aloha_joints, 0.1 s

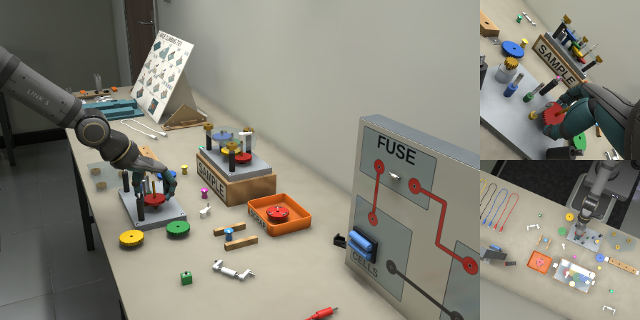R joints 10 11 8 122 0 8 -2, 508 5 847, 3 0 -100, 100 0 3, 41, tips 13 12 105, 18 65 105, 4 65 105. Torso joints 443. Base. Camera 315 -887 1321, 38 84 -40, 91 -41 -1
[0.167, 0.194, 0.146, 2.124, -0.007, 0.146, -0.028, 0.50, 0.013, 0.012, 0.105, 0.018, 0.065, 0.105, 0.004, 0.065, 0.105, 0.443, 0.000, 0.000, 0.000]

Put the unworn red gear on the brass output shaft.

[0.151, 0.221, 0.131, 2.133, -0.018, 0.109, -0.017, 0.32, 0.013, 0.024, 0.103, 0.018, 0.058, 0.104, 0.003, 0.062, 0.105, 0.443, 0.000, 0.000, 0.000]
